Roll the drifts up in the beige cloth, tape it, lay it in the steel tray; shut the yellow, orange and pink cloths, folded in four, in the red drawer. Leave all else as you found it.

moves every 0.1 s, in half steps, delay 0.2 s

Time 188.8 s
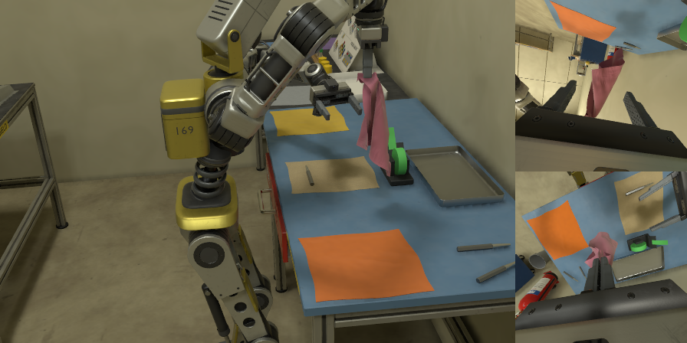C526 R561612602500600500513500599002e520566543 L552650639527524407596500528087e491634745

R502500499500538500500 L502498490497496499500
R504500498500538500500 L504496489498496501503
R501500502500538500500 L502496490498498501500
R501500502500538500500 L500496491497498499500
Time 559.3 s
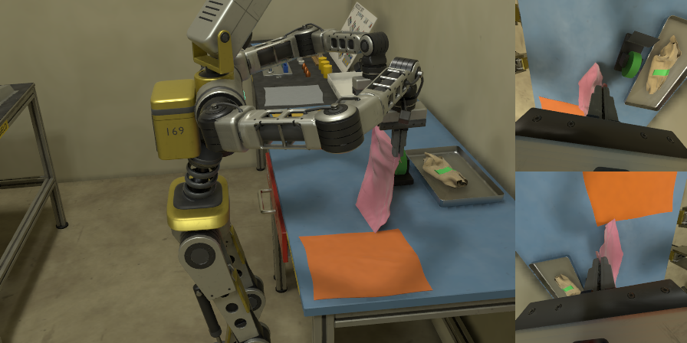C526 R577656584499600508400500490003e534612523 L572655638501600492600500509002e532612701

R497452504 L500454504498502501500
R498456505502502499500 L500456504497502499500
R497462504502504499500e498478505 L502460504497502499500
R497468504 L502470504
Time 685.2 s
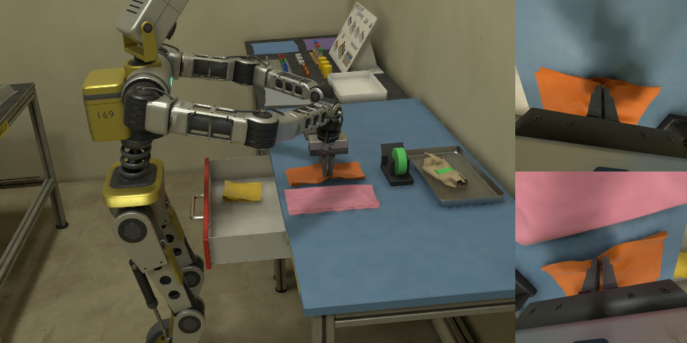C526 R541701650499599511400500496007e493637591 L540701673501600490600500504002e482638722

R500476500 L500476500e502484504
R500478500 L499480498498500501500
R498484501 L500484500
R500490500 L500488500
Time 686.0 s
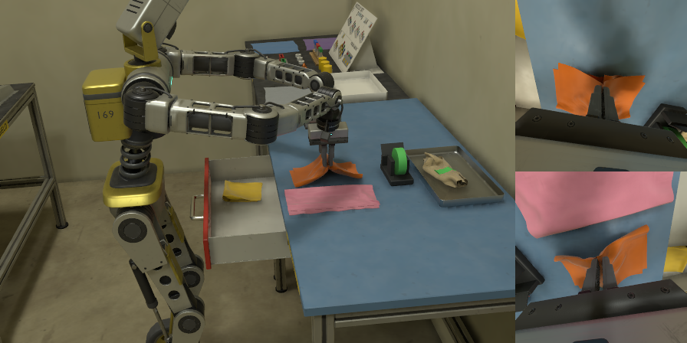C526 R541693650500599512400500496007e494634589 L540693673500599490600500504002e483634723

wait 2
L500504500497500499500
L499508498493500499500
L499510498491500500500
L500512500489498501500
L499512498487498500500
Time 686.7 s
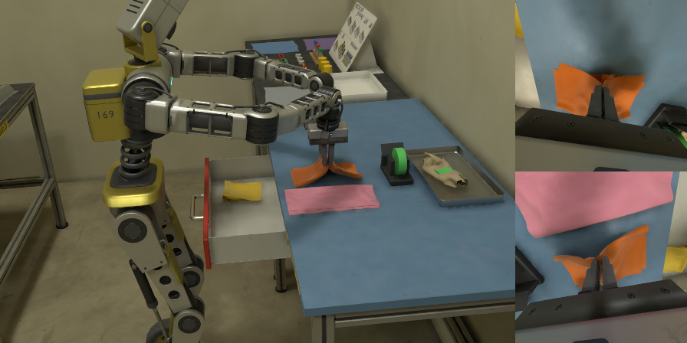C526 R541693650500599512400500496007e494634589 L540694673501599487600500504002e483635724

L499512498487500500500
L499510498491500500500
L500508500493500499500
hold
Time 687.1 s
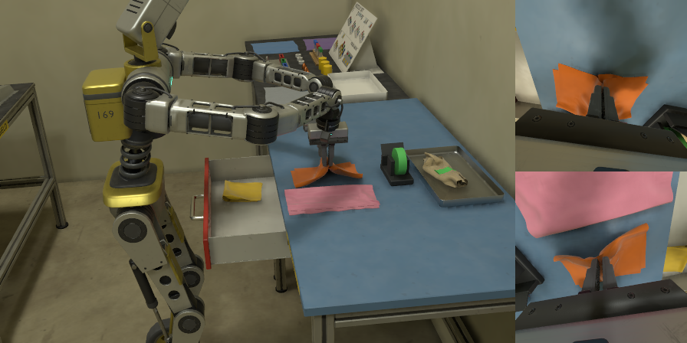C526 R541693650500599512400500496007e494634589 L540697672501598478600500505002e481638727

L500502500
hold
hold
L500500500500500500519
hold
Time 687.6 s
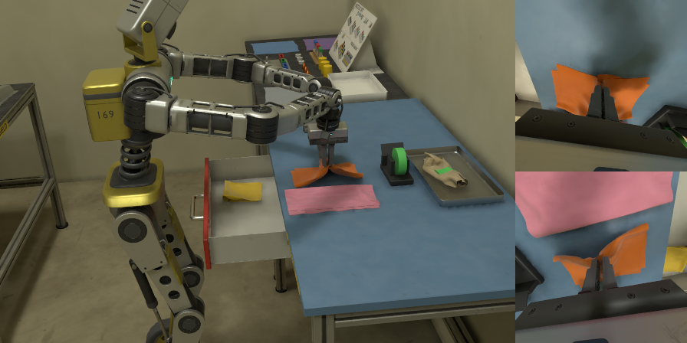C526 R541693650500599512400500496007e494634589 L540698672502597475600500505002e481639728

hold
hold
hold
hold
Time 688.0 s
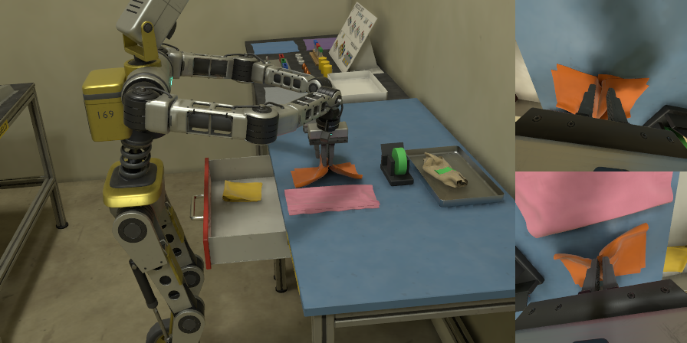C526 R541693650500599512400500496007e494634589 L540698672502597475600500505021e481639728

L500502500
L502506499498500501500
L501512497494500501500
L499512498493500499500
L499514498493500499500
L499514498494500501500
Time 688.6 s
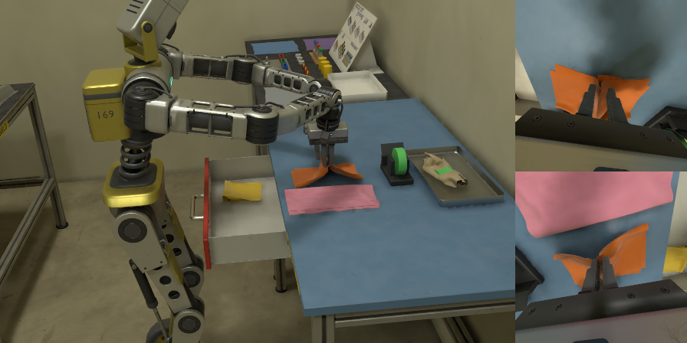C526 R541693650500599512400500496007e494634589 L540699672501596473600500505021e481640728

L499514498494500501500
L500512496493500499500
L498510496493500499500
L499506498
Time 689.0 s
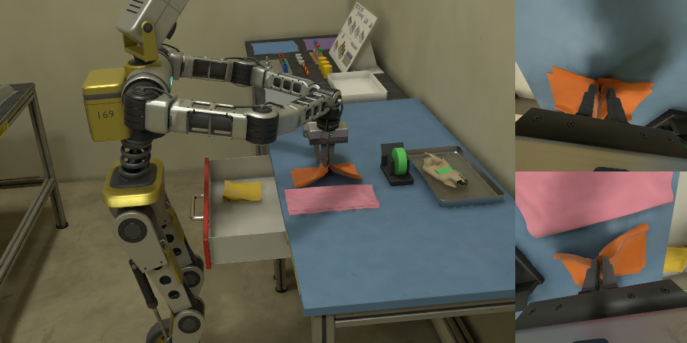C526 R541693650500599512400500496007e494634589 L540702672502595468600500505021e480643729

hold
hold
hold
L501502502504500500504
L502502504509500500511
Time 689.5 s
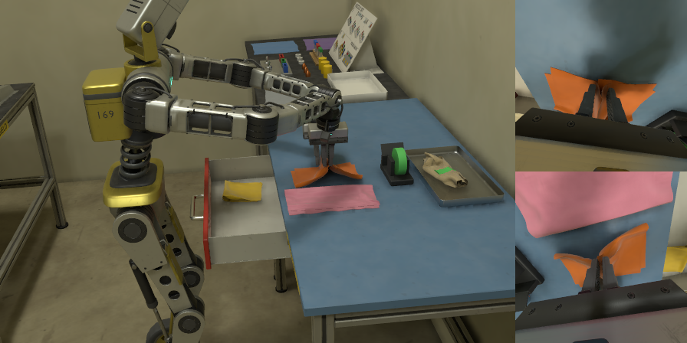C526 R541693650500599512400500496007e494634589 L540703671502594466600500505021e479644730

L502502504513500500500
L502504504516500501506
L503504505518500500500
L501504506518500500504
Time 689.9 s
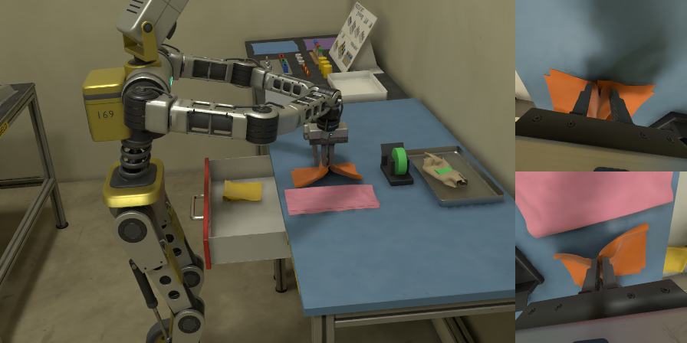C526 R541693650500599512400500496007e494634589 L540704672502596471600500505032e480643728

L503504505518500500500
L502508504516500501500
L501508502513500500500
L499510503513500500500
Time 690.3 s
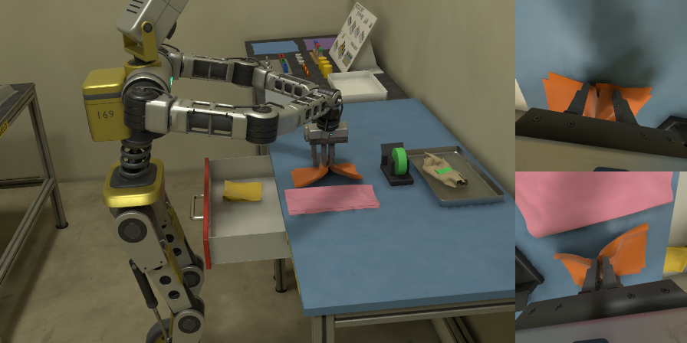C526 R541693650500599512400500496007e494634589 L540705673501599484600500505042e481641723

L498508501509500500500
L500506500506500499500
hold
hold
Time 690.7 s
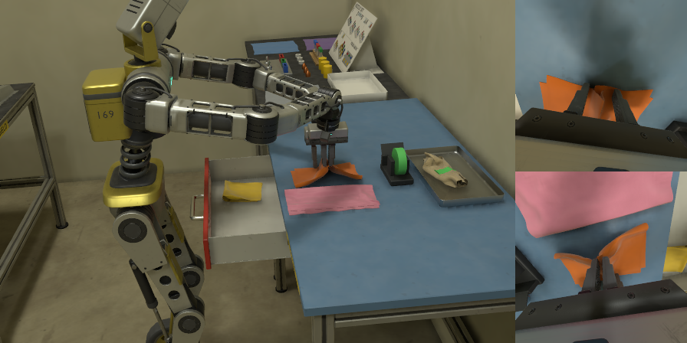C526 R541693650500599512400500496007e494634589 L540706673501600494600500505042e482641719

hold
L500504500501500502494
hold
hold
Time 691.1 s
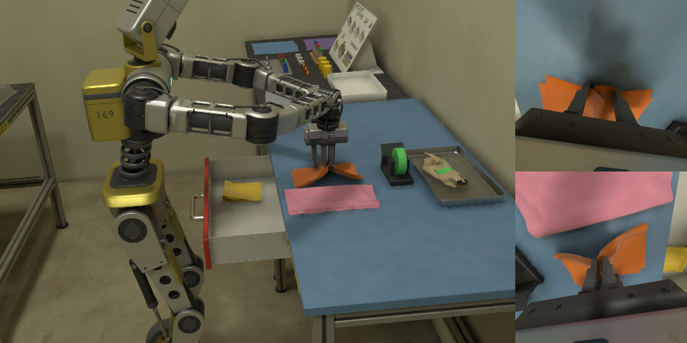C526 R541693650500599512400500496007e494634589 L540707673501600495600499505042e482641718

hold
L498504501500500500496
hold
hold
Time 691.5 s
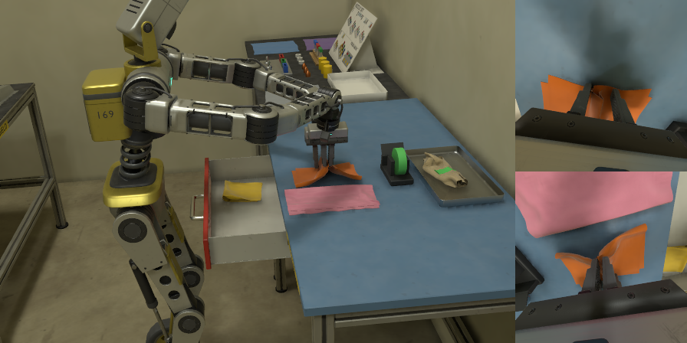C526 R541693650500599512400500496007e494634589 L540707673501600495600499505033e482640718

hold
L500504500498500501495
hold
hold
hold
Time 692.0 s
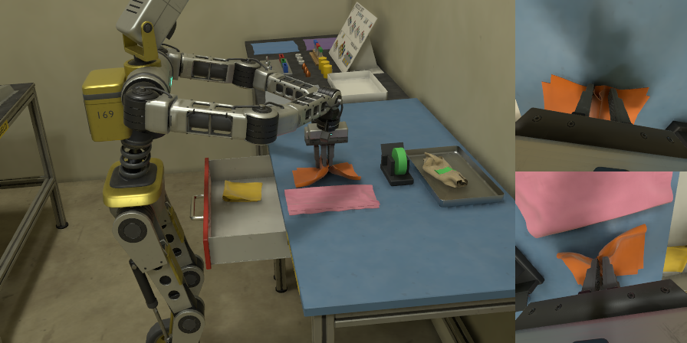C526 R541693650500599512400500496007e494634589 L540707673501600495600499505028e482641718

L498504501501498502495
hold
L497504499500500500500
hold
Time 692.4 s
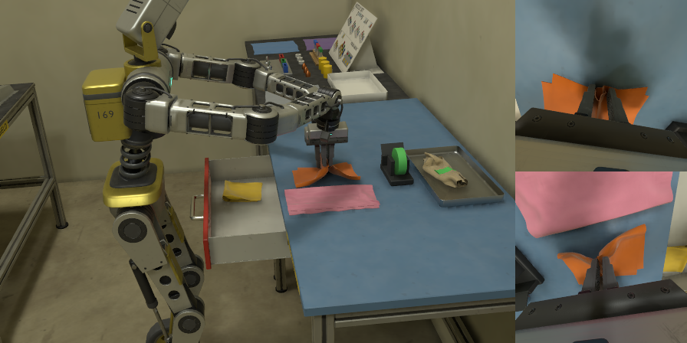C526 R541693650500599512400500496007e494634589 L540707673501600495600500506023e482640718

L500504500500500500496
hold
hold
hold
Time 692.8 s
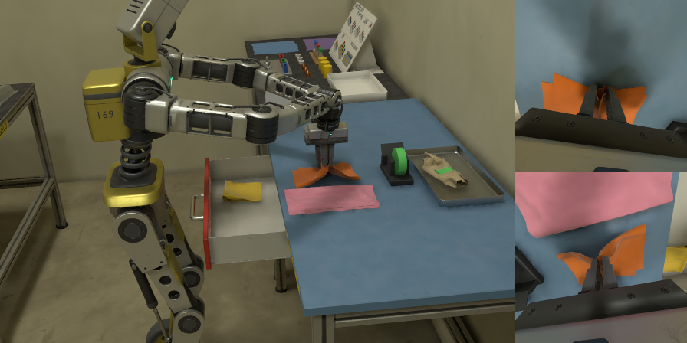C526 R541693650500599512400500496007e494634589 L540707673501600495600499506019e482640718

L498504501498500501495
hold
hold
hold
L500506500501500502496
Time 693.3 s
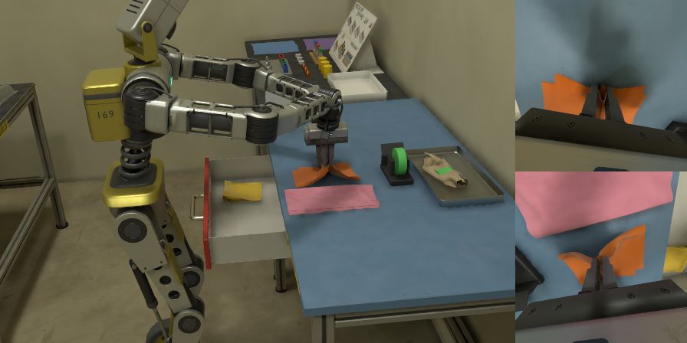C526 R541693650500599512400500496007e494634589 L540706673501600495600499506014e482641719

hold
hold
hold
L498506501500500500496
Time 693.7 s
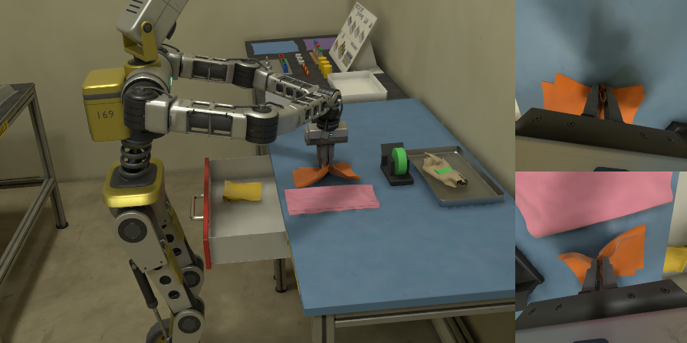C526 R541693650500599512400500496007e494634589 L540706673501600495600500506011e482640718

hold
L500506500
hold
hold
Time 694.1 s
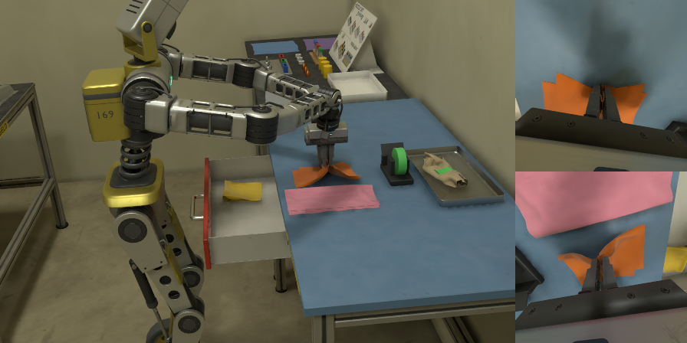C526 R541693650500599512400500496007e494634589 L540706673501600495600500505006e482640718

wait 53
L500506500500500500506
hold
hold
hold
hold
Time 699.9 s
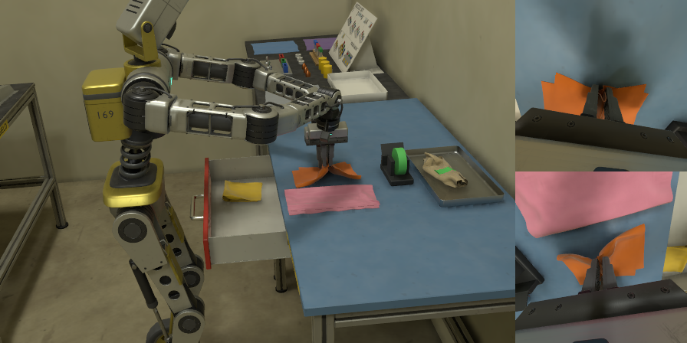C526 R541693650500599512400500496007e494634589 L540706673501600495600499505012e482640718

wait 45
L498506501498500501505
hold
hold
L501506502501500502500
L501506502501500502505
hold
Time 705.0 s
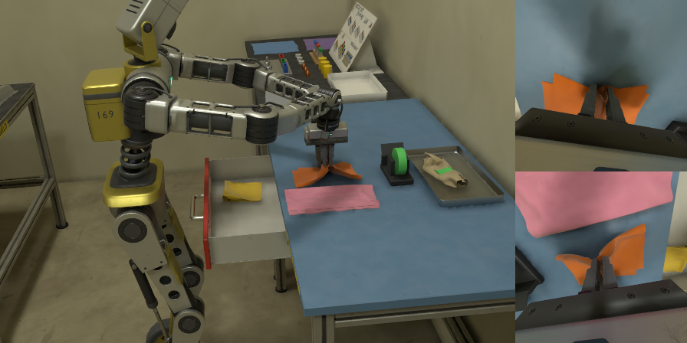C526 R541693650500599512400500496007e494634589 L540706673501600494600499505017e482641718

L500506500500500500505
hold
L498506501500500500505
hold
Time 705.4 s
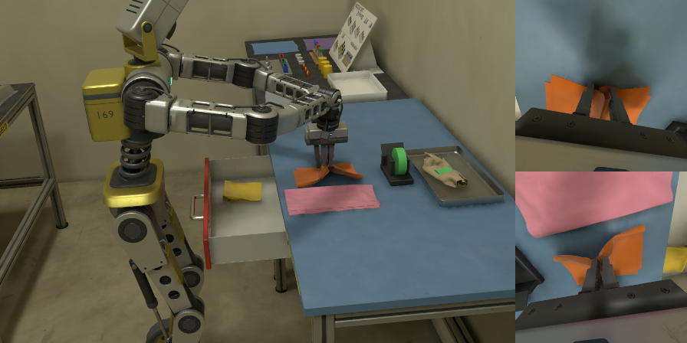C526 R541693650500599512400500496007e494634589 L540706673501600495600500505027e482641718

L500506500501500502505
hold
L500506500500500500506
hold
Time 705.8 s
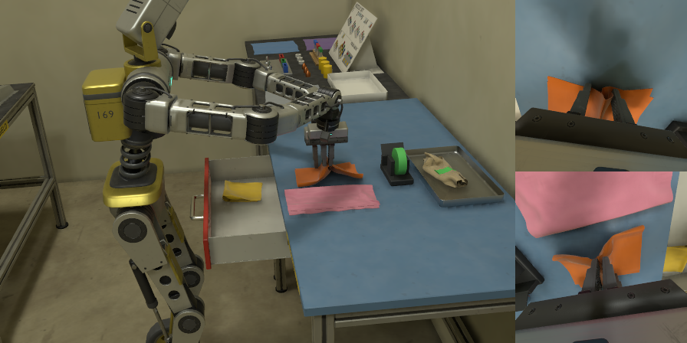C526 R541693650500599512400500496007e494634589 L540706673501600495600500505036e482640718

L499506503498500501504
hold
L498506501501500502500
hold
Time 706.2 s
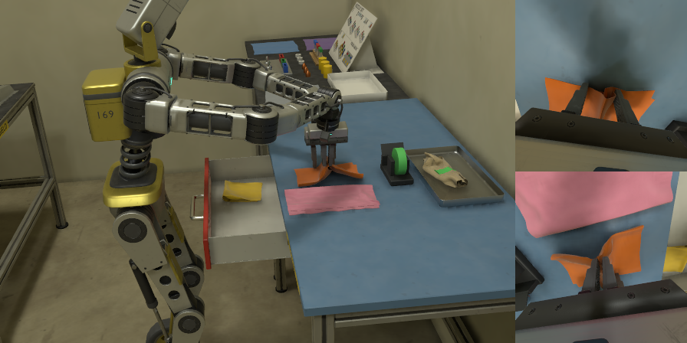C526 R541693650500599512400500496007e494634589 L540706673501600494600499505046e482641718

hold
L500504500
L500502500
L499500498
hold
L499500498
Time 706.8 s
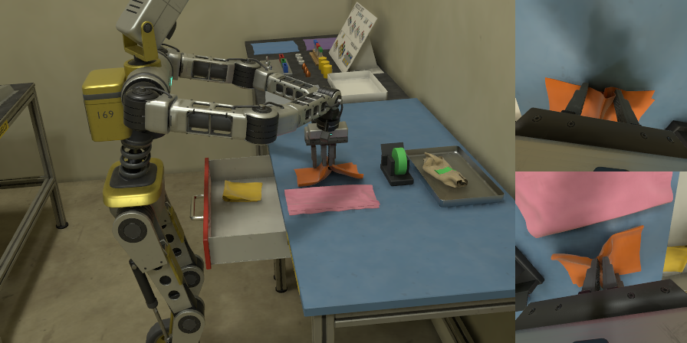C526 R541693650500599512400500496007e494634589 L540706673501600495600500505046e482640718

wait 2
L500500500500500500493
hold
L502500499
hold
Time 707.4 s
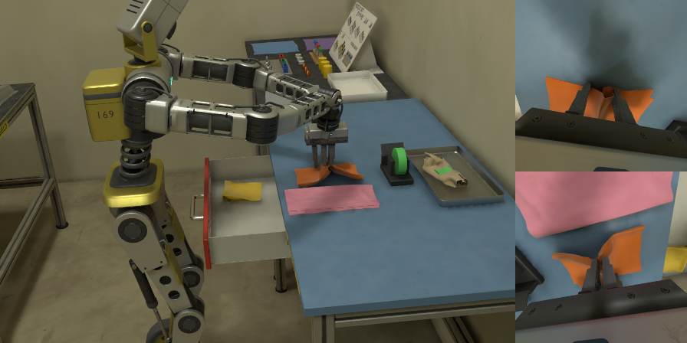C526 R541693650500599512400500496007e494634589 L540706673500600495600500505039e483640718

L500500500500500500494
hold
hold
hold
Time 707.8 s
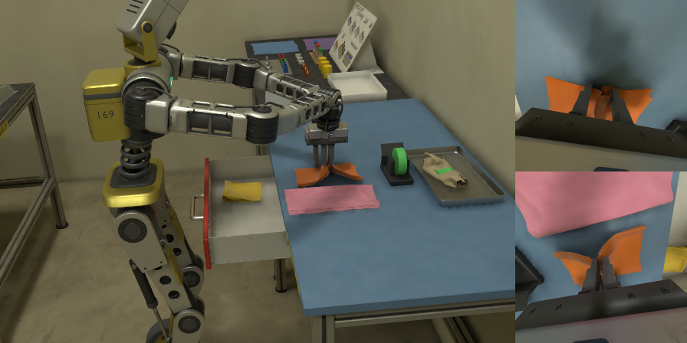C526 R541693650500599512400500496007e494634589 L540706673501600495600500505033e483640718

L502500499500500500494
hold
hold
hold
L501500502500500500495
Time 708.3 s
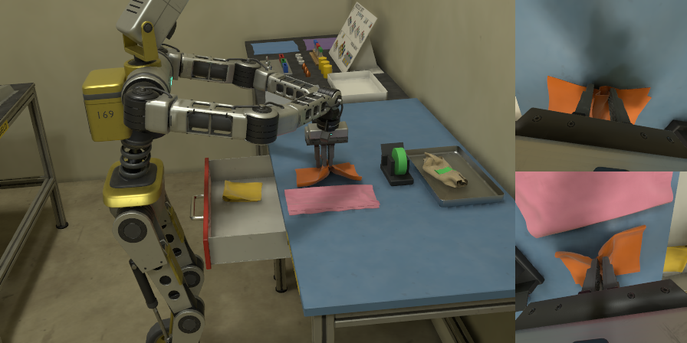C526 R541693650500599512400500496007e494634589 L541706673501600495600500505027e483640717

hold
hold
hold
L502502499500500500494
hold
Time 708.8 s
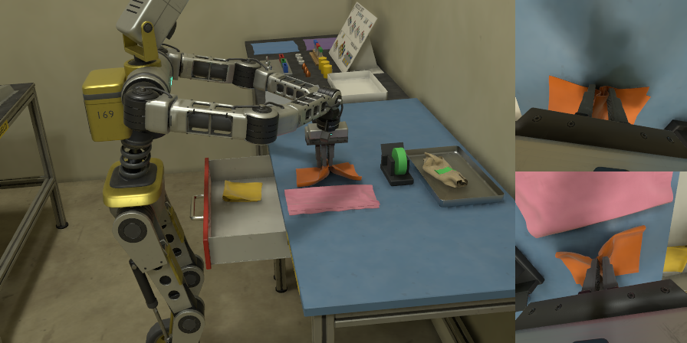C526 R541693650500599512400500496007e494634589 L541706673501600495600500505022e483640717

hold
hold
L500500500500500500494
hold
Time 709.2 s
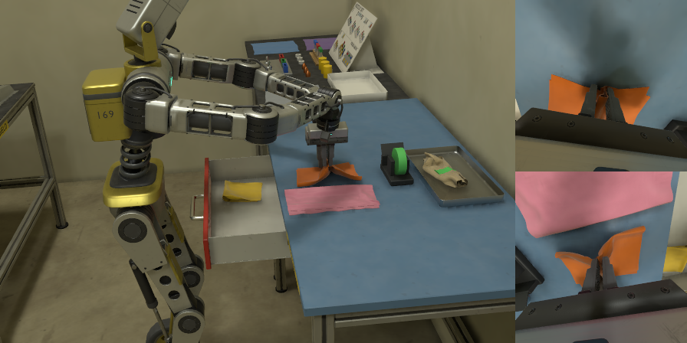C526 R541693650500599512400500496007e494634589 L541706673501600495600500505017e483640717

hold
hold
L501502502500500500496
L503502501
hold
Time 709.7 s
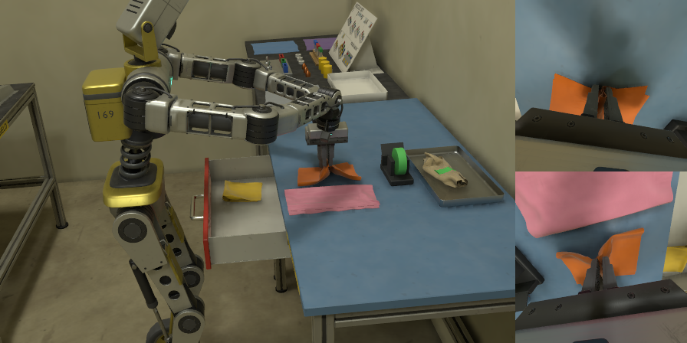C526 R541693650500599512400500496007e494634589 L541706673501600495600500505011e483640717

hold
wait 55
R500496500 L500492500498502501500
R500490500500504500500 L500484500498504501500e503486505
R502484499500506500500 L500474500497506499500
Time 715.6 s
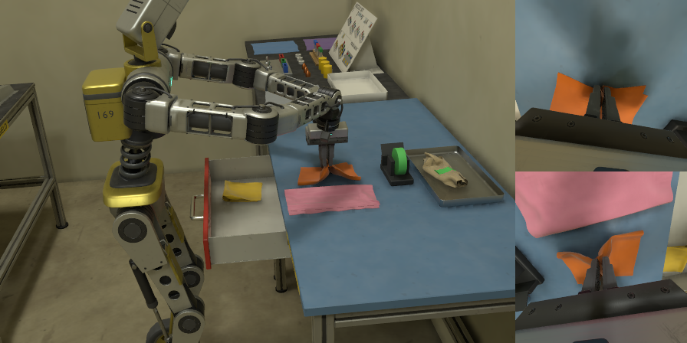C526 R541693650500599512400500496007e494634589 L541706673500600495600500505006e483640717

R501480497500506500500 L498468501497506499500
R500474500500502500500 L498464501
R500470500 L498464501
R500468500500498500500 L497466499498498501500
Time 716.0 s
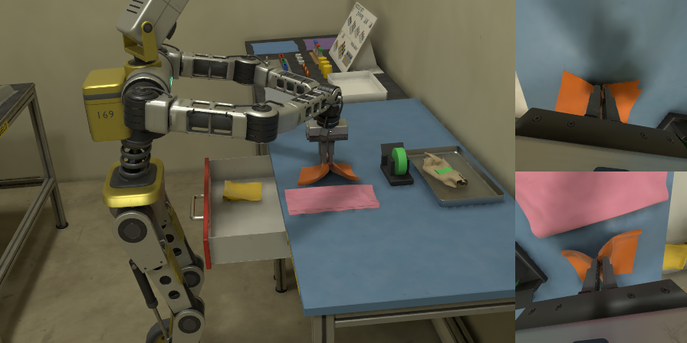C526 R541690650500599512400500499007e494633589 L541701673500600493600500501006e483637719

R500470500500498500500 L497466499
R500470500500496500500 L497466499498498501500
R500470500 L497468499498498501500
R496470500500498500500e500482496 L496468500498496501500
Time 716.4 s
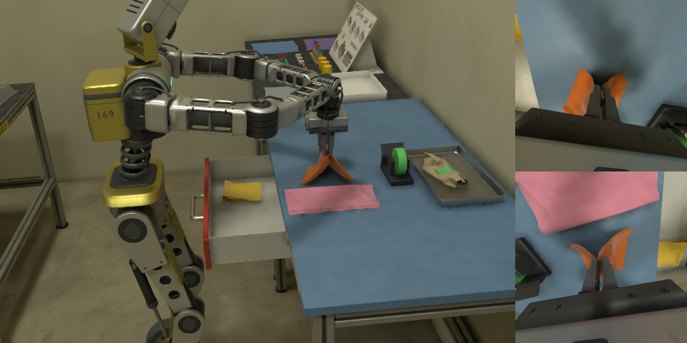C526 R541683650500599512400500498007e494629589 L540693673500600492600500502006e483633721

R493472499500498500500e498480490 L491468500
R489472494500496500500 L485470496500498500500
R484474494 L481474493497496499500
R483478497500496500500 L480476496
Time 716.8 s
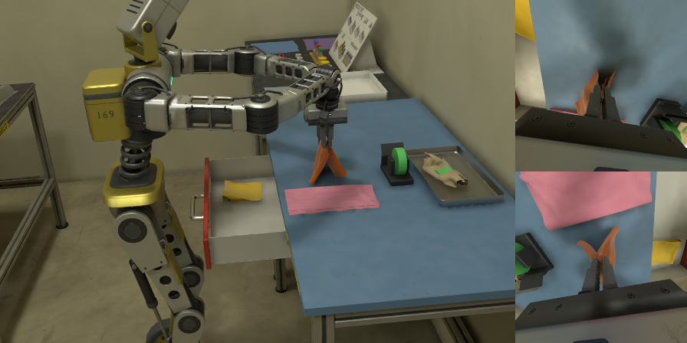C526 R540677650500599512400500496007e494626587 L539686673500600491600500504006e483630724

R486478498 L484478499498498501500
R489482496 L488482497500498500500
R492488497501498502500 L492488497500498500500
L495494498
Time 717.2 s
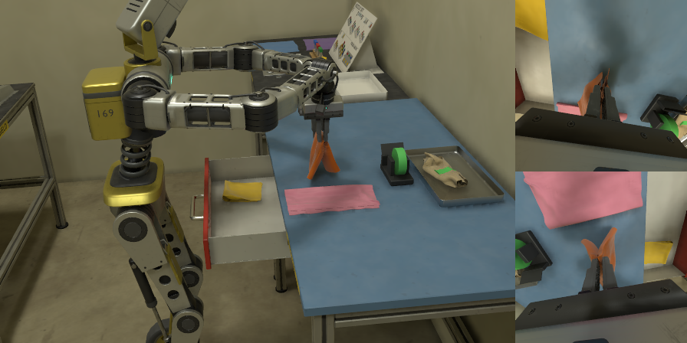C526 R537672649500599512400501494007e494624585 L536681672501599490600500506006e483629727

hold
hold
R500500500
hold
